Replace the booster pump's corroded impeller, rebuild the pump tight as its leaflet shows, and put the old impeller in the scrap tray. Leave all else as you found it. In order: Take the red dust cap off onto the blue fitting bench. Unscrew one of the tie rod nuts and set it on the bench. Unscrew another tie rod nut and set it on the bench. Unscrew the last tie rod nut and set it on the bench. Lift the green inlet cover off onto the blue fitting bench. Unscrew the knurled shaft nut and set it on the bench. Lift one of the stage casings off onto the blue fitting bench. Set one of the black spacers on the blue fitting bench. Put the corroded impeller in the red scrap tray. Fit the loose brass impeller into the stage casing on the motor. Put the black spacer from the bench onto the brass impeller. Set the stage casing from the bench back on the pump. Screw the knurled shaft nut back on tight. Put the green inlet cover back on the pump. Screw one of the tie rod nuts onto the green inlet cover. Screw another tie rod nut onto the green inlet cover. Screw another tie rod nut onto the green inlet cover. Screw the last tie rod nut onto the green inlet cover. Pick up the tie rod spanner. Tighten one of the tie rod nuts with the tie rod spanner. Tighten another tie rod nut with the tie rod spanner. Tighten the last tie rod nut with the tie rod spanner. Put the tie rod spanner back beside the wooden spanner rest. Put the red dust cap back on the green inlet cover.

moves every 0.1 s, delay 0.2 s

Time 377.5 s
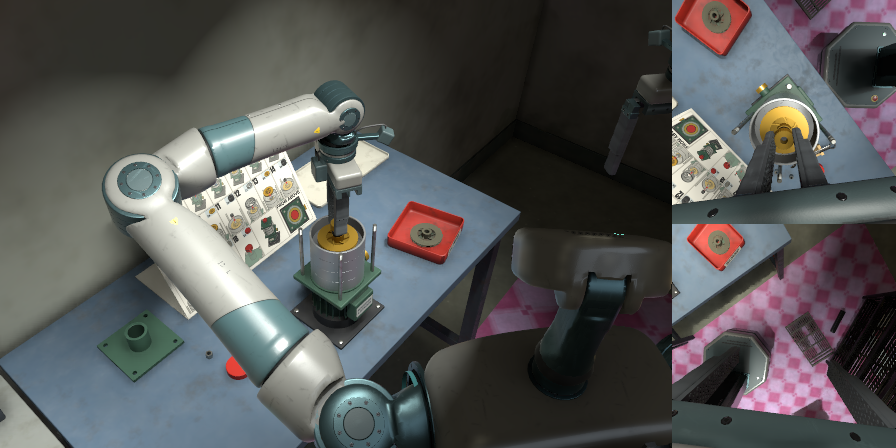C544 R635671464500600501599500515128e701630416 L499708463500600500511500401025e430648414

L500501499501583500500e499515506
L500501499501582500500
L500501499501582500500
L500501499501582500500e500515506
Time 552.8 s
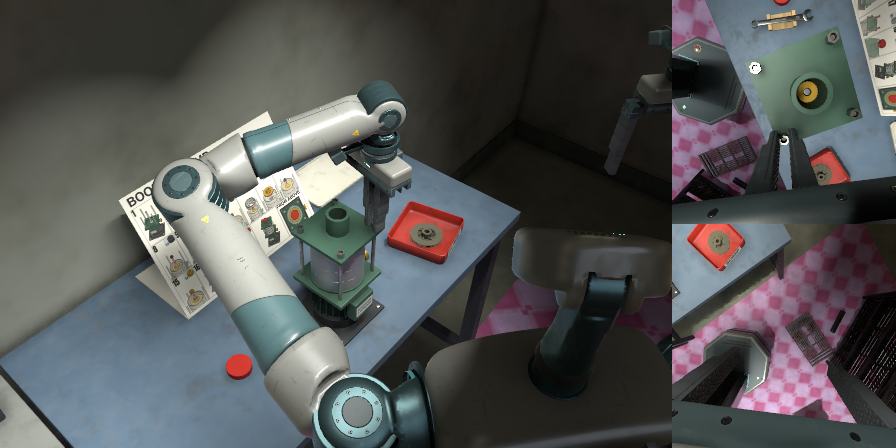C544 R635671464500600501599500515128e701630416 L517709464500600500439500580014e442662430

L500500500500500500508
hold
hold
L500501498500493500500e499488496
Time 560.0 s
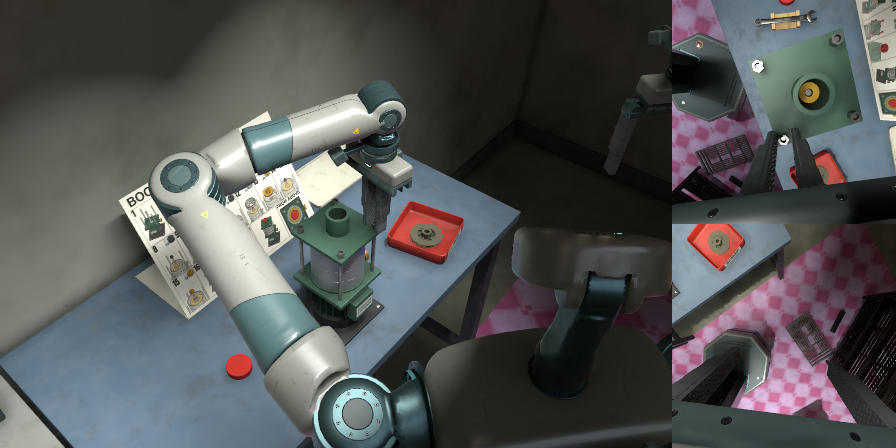C544 R635671464500600501599500515128e701630416 L517709465500600500427500568021e442655428

L500500499500420500500
L500500499500419500500e502479492
L500500499500420499500
L500500499501423499500
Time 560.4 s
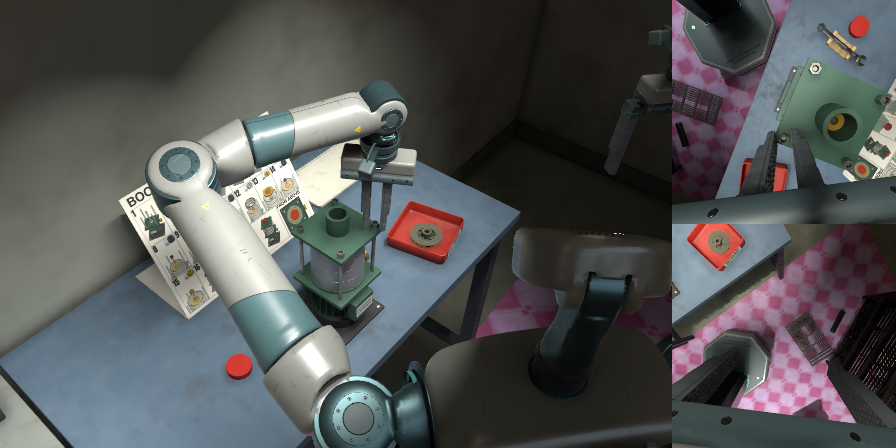C544 R635671464500600501599500515128e701630416 L517709465500600500400500494021e442649426

L499500499501424499500
L500501499500421500500
L499501499500418499500
L500501499500415499500
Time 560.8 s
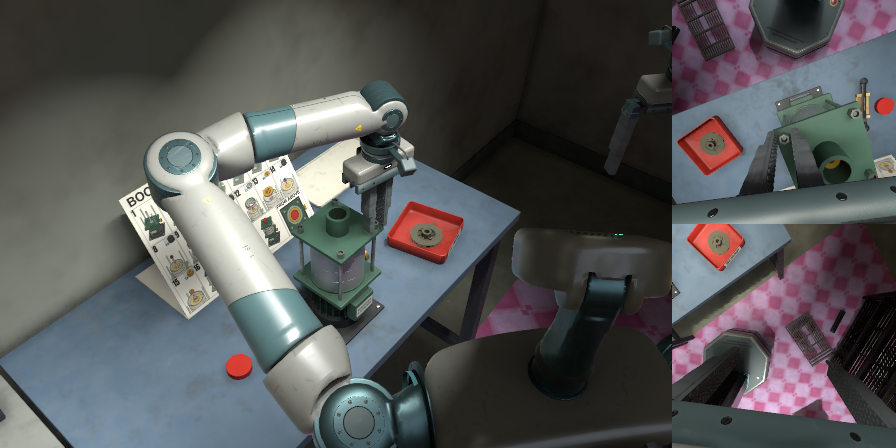C544 R635671464500600501599500515128e701630416 L517709465500600500444500417021e443644424

L500500499500414499500e505478491
L500500498500414499500
L500500499500414500500
L500500499500414500500e509474490
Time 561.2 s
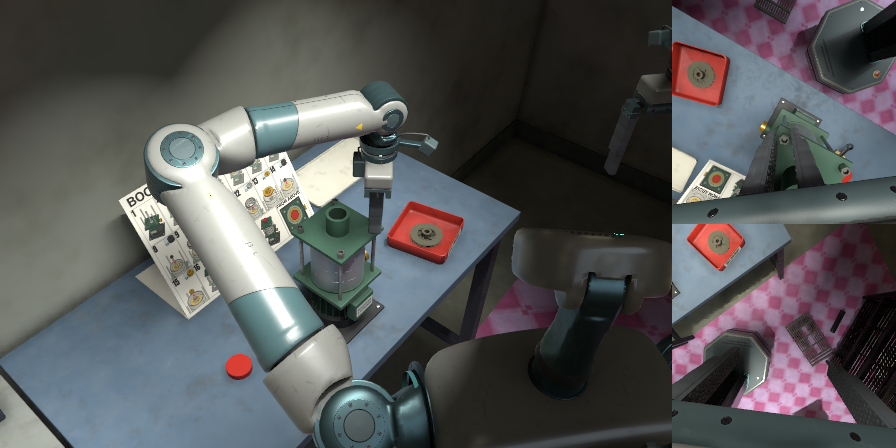C544 R635671464500600501599500515128e701630416 L517709465500600500518500402021e444638422

L499500499500413500500
L499500499500413500500e511471488
L499500499501413500500
L500500499501414500500
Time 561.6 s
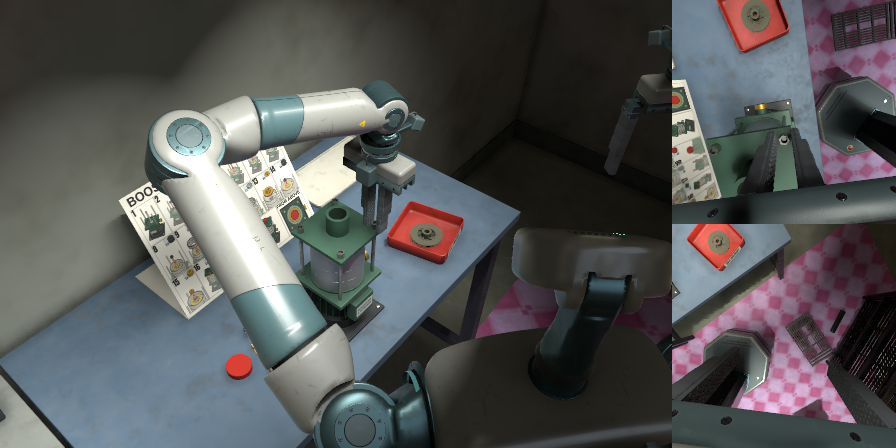C544 R635671464500600501599500515128e701630416 L517709465500600500593500463021e447630419

L500500499501414500500e516470487
L500501499500414499500
L499500499500417499500e520469486
L499500499500424499500
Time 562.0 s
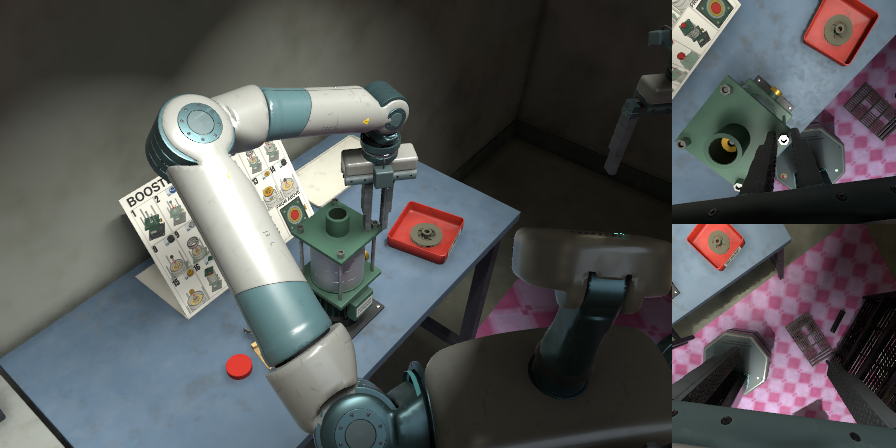C544 R635671464500600501599500515128e701630416 L517709465500600500592500539021e451621415

L500500499500438500479e515481491
L500500499500460500500
hold
L500501499500491500500
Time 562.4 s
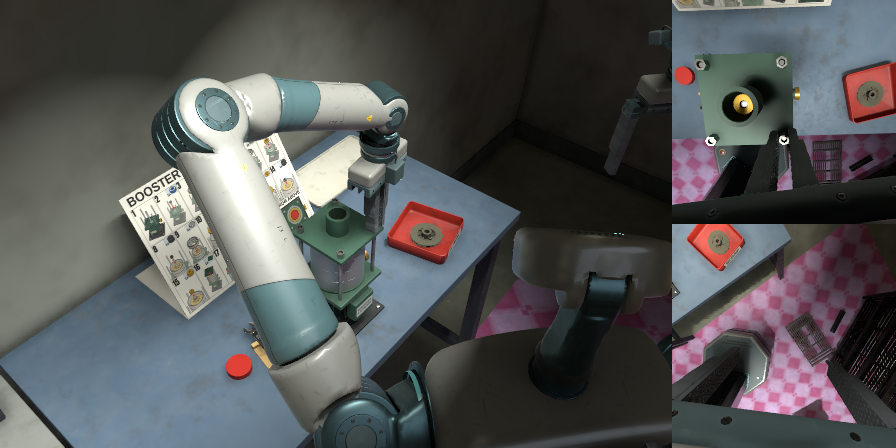C544 R635671464500600501599500515128e701630416 L517709465500600500545500589014e456615412

L500501499501506500500
L500501499501531500500
L500501499500556500500
L500501499500574500500
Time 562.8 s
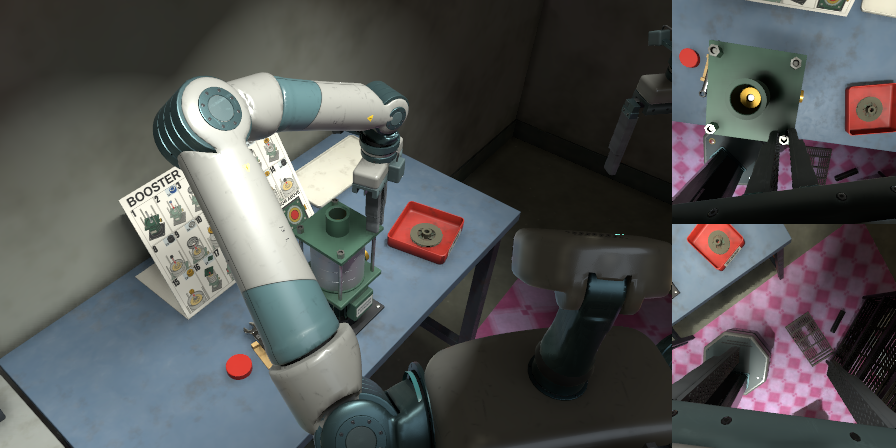C544 R635671464500600501599500515128e701630416 L517709465500600500552500586014e456615412

L500501499500582500500e481530514
L500501499500585500500
L500501499500586500500
L500501499500587500500e485529512
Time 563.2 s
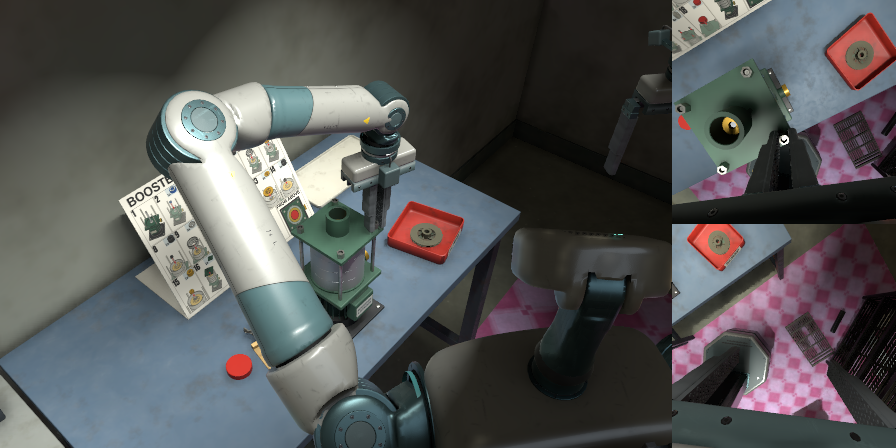C544 R635671464500600501599500515128e701630416 L517709465500600500595500530014e450624416

L500501499500587500500
L500501499500587500500
L500501499500587500500e490526510
L500501499500586500500
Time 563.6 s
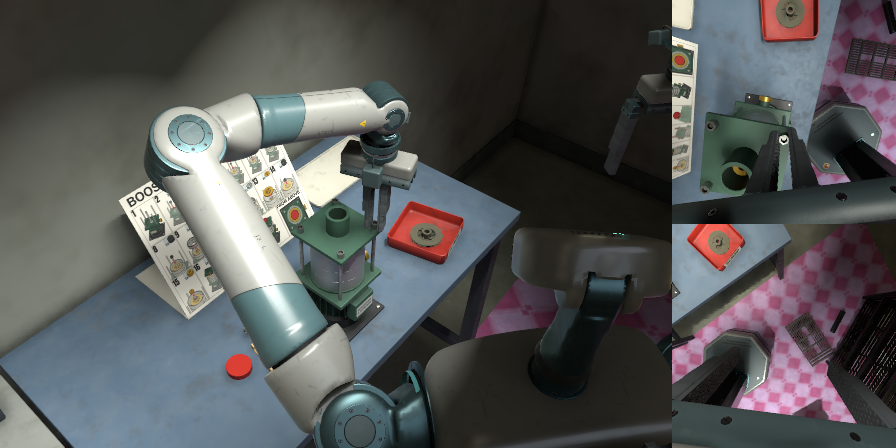C544 R635671464500600501599500515128e701630416 L517709465500600500576500435014e446632420

L499501499500586500500
L499501499500586500500e494524509
L499501499500586500500
L499501499500585500500
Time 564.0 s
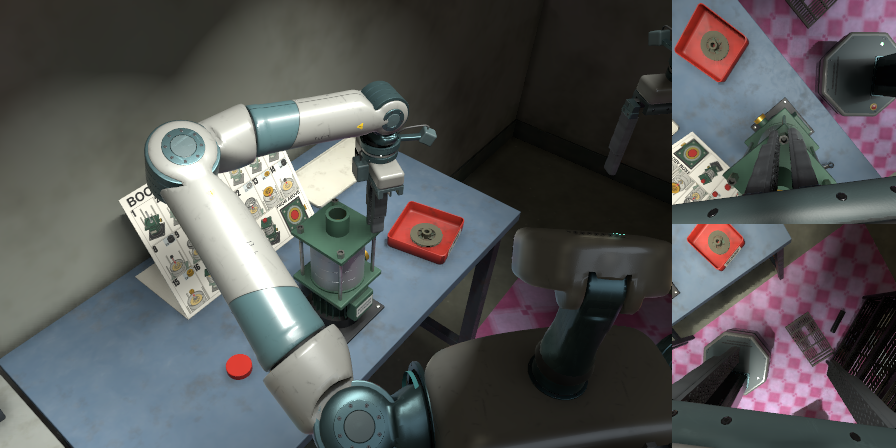C544 R635671464500600501599500515128e701630416 L517709465500600500508500400014e443640423

L499501499500584501500e497521509
L499501500501583501500
L500501500501583501500e498518507
L500501500500583500500
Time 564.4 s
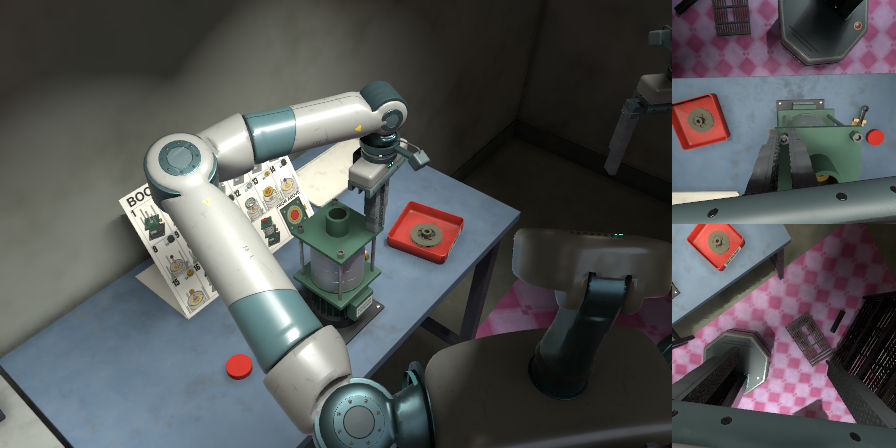C544 R635671464500600501599500515128e701630416 L517709464500600500429500430014e442647425

L500501500500582500500
L499501500500582500500e499518507
L499501500501581501500
L499501500501576501500
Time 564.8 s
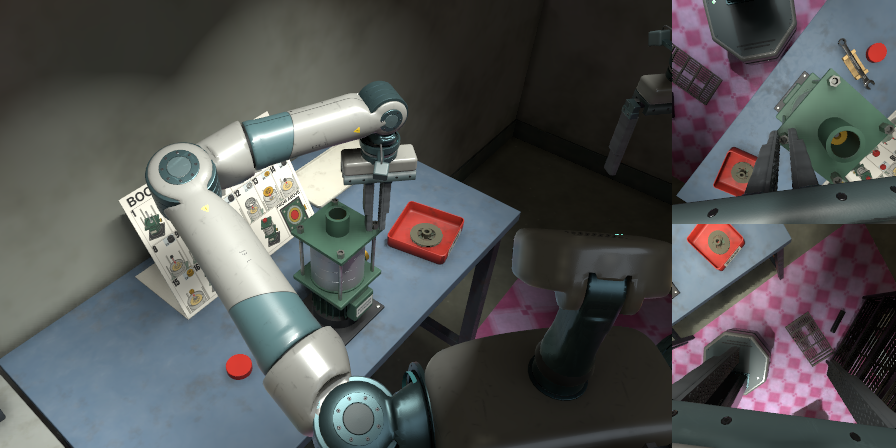C544 R635671464500600501599500515128e701630416 L517709464500600500400500508014e442653427

L499501500501567500500
L500501500501548500500e501508503
hold
hold
